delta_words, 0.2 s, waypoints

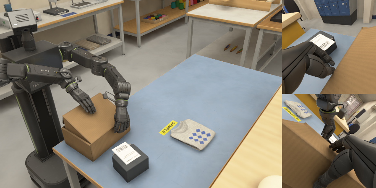R -296 731 1000, 19 97 -16, 75 -25 -61, 81, tips 12 -13 102, 18 88 105, 3 90 105, -10 90 102, -24 88 86. L -152 785 898, -32 94 -12, -34 0 94, 2, tips 12 -33 104, 18 -47 106, 3 -48 105, -11 -47 102, -23 -49 91. Base. Camera 882, -2 55 84, 100 4 0

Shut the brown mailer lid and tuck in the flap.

R right 7 up 4 near 5 tipaway 1 tipleft 2 close 6t500507503i500501500m500499500r500500500l500500500 L down 1 open 1t501502501i500500499m500500500r500500500l500500500 B500500500
